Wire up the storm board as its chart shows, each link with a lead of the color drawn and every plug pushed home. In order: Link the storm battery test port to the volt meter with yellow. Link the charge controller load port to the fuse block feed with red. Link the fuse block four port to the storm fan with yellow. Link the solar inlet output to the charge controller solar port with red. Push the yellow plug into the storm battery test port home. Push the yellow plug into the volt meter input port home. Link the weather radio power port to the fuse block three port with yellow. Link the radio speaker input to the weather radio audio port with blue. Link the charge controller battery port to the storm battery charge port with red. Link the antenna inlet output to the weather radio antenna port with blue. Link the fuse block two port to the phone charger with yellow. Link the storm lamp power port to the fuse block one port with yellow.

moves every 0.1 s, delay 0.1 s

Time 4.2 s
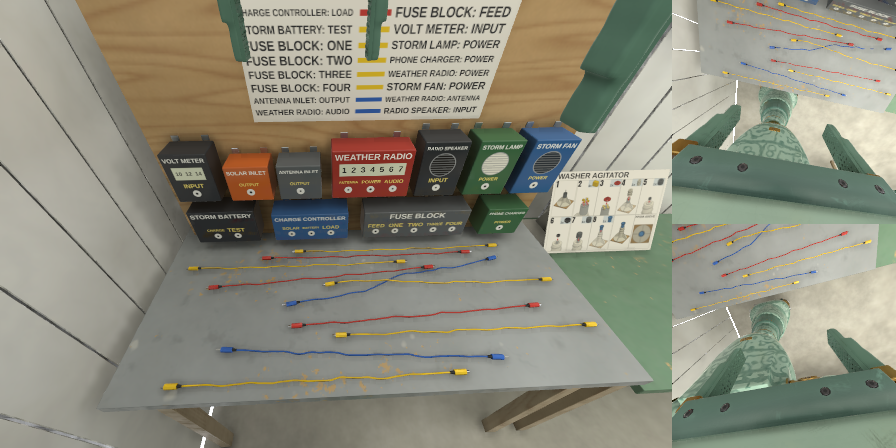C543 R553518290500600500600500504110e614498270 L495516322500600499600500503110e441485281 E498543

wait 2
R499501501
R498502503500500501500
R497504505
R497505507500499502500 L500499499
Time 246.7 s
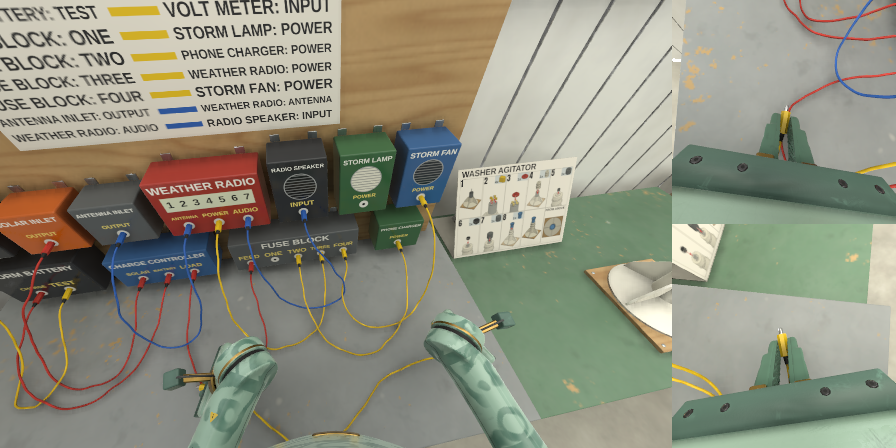C548 R573655304547582534558500419011e579616220 L439656281443582508514500599012e445615209 E500547

R480490508500482500500e515497506 L518490518500515500500
R480489508499481501500 L518490518500515500500
R480489508499481501500 L519490518500514500500e493503514
R480489509500482500500 L519490517500514500500e493503514
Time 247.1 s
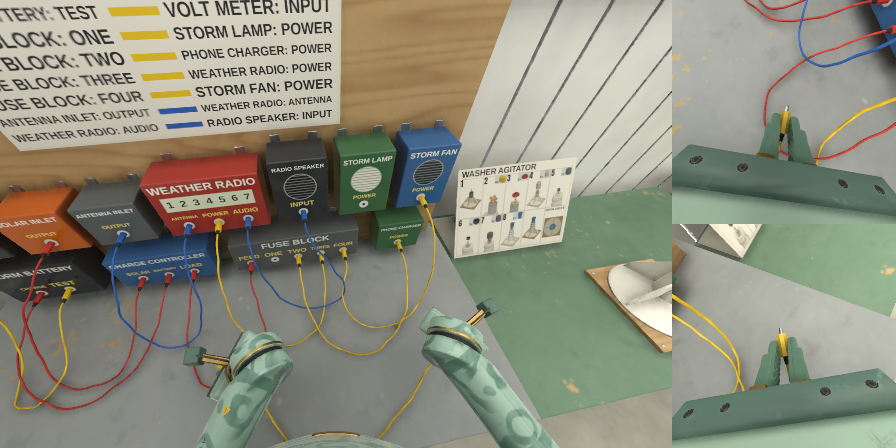C548 R565651307537582543576500435011e583615222 L446652288446582519533500594012e444616212 E500547

R480490509500482500500 L518491518500515500500
R480490508500481500500 L518491518500515499500
R480489508500481501500 L518490518500515499500
R481489508500481500500 L519490517500515500500
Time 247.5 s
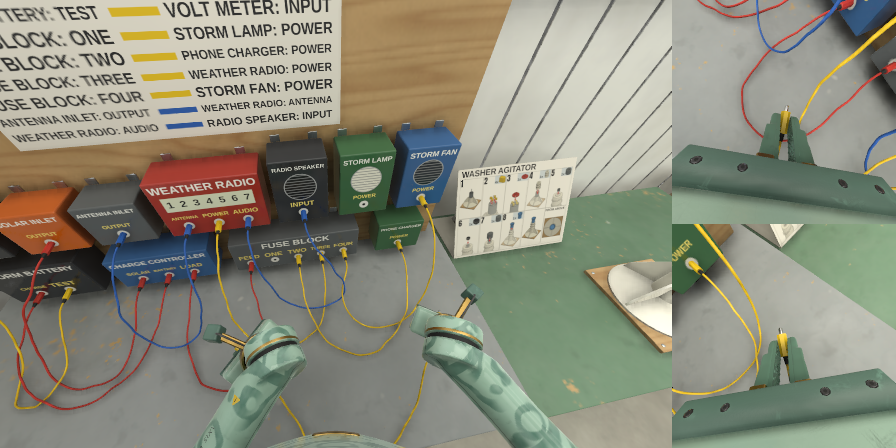C548 R556646311522582553592500461011e590613227 L455648296452582532556500583012e442618220 E500547

R480489508500482500500e514495517 L519490518500515500500
R480489509500482500500 L518490518500515500500
R481487512500483501500 L518490518500515499500
R482485516500485501500 L518490518500515499500e493500520
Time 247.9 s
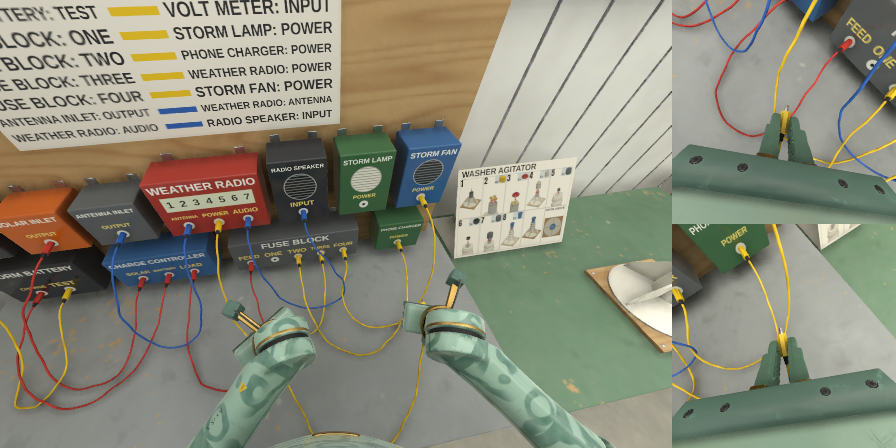C548 R547641315507582557599500487011e594611235 L463643304461582542573500568012e440619227 E500547

R484481521500488500500 L518491518500514500500e493500522
R485478526500490500500 L517492520500514500500
R487475530500493500500 L513493523500514500500
R488473533500494500500 L510495527500514499500
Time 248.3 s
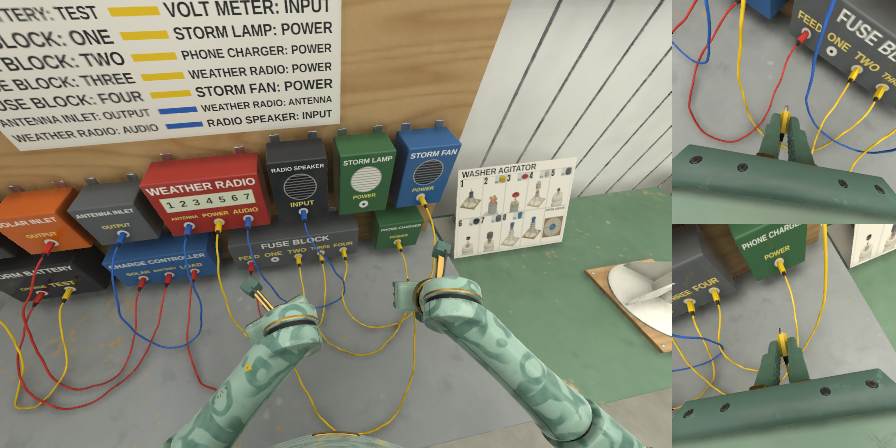C548 R541632326498582558600500503011e591611247 L470640313470582549586501552012e438618237 E500547

R488472533500495500500 L506497531500514499500
R487472533500495501500 L503499534500514500500e480493532
R488472534500495500500 L501500535501513500500e479490533
R488473533501495500500 L501500535500513499500e480489531
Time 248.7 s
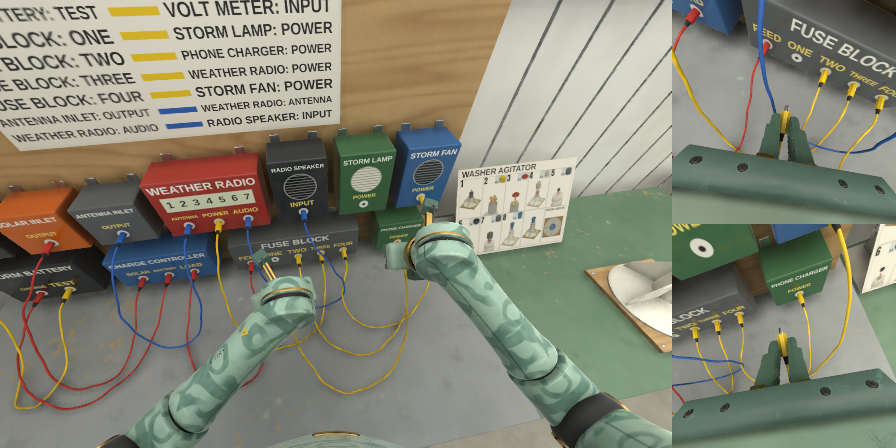C548 R535620341494582557599500511011e583608263 L472640327480582554594501533012e431615250 E500547

R489475529501495500500 L500500531500512499500e483489527
R491479524500496500500 L500499526500510499500e486490522
R494484517500497501500 L500499519500507500500
R496489511501498501500 L500500512500505500500
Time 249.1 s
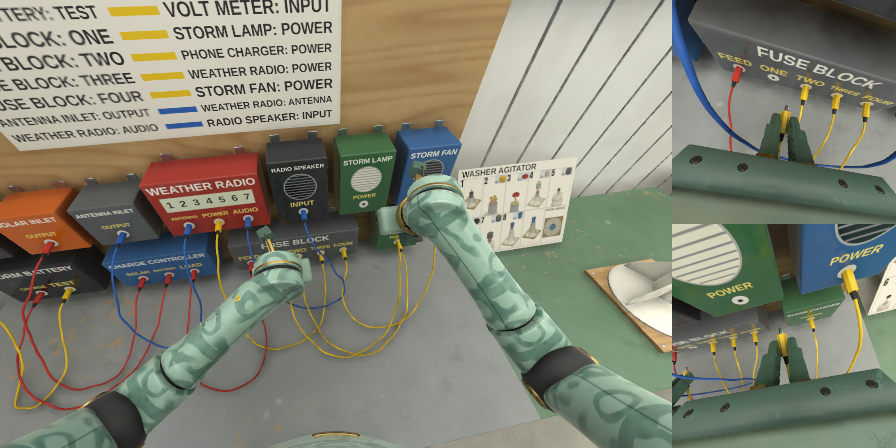C548 R531611351490582556599501517011e579603273 L472640338489582556598500519012e426611260 E500547

R499495505501499500500 L501500505
R500498501 L500499501
hold
hold
hold
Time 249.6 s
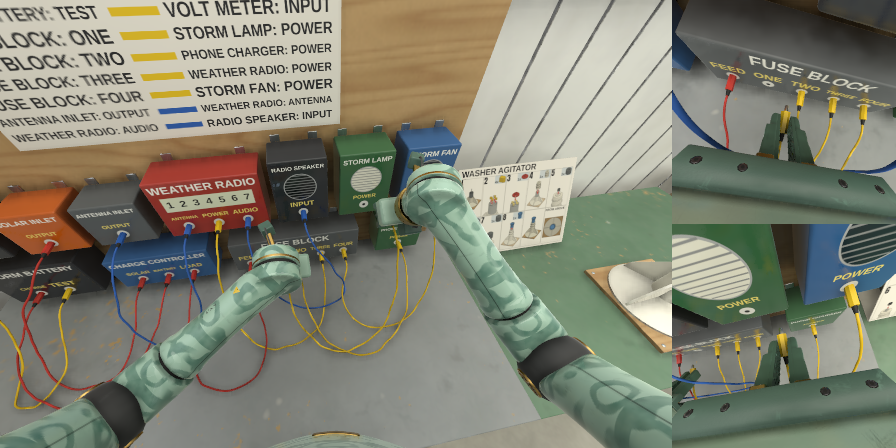C548 R531610353489581557598500518011e578603275 L472640340490582557599500517012e425611261 E500547

R496500500 L499505501
R492501502499500500500 L497511502
R486502504 L495519505501500500500
R481503505499500500500 L493524506
